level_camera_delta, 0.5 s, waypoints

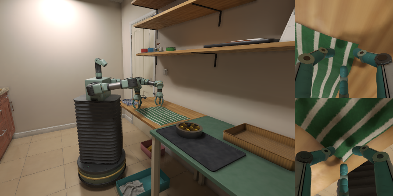R -107 506 1635, 0 100 0, -69 0 -73, 41, tips 0 -29 146, 25 14 147, -25 14 147. L 148 506 1773, 0 100 0, 23 0 97, 42, tips 0 30 147, 25 -15 146, -25 -14 147. Base. Camera 546, 0 24 97, 100 -1 0

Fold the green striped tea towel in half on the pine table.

R499524499500501500501t500500500i500500500m500500500 L502525499501500499499t500499499i500500500m500500500
